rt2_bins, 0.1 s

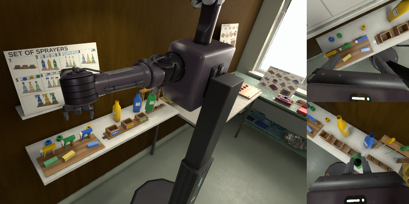R 400 -137 1051, 43 27 -86, 60 -80 5, 22. L 423 397 1050, 23 -13 -96, -50 -87 0, 110. Base. Camera -351 731 1691, 55 -65 -53, -70 -70 13

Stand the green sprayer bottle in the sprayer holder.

0 129 137 124 128 126 150 255 128 128 128 128 128 128 0 128 128 128
